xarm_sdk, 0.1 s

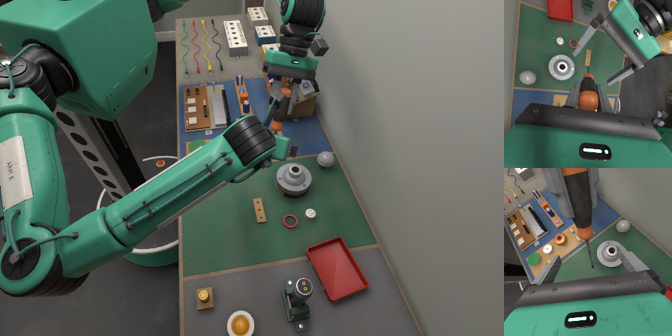R 604 -121 1001, 1 70 -71, 100 -2 -1, 110. L 609 -58 1061, -2 -47 -88, -87 -43 25, 29. Base. Camera 709 -579 1497, -19 59 -78, 95 32 0
right.set_servo_cartesian([604.2, -121.0, 1000.6, -179.3, -44.5, 88.1])
right.set_gripper_position(850)
left.set_servo_cartesian([609.5, -57.6, 1061.2, 164.1, -23.7, -57.0])
left.set_gripper_position(223)
base.move(0.0, 0.0, 0.0)

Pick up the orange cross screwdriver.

right.set_servo_cartesian([639.6, -127.6, 946.9, -179.4, -44.5, 88.0])
left.set_servo_cartesian([628.1, -66.1, 1060.6, 176.6, -22.4, -83.8])
left.set_gripper_position(0)
base.move(-0.1, 0.0, 0.0)
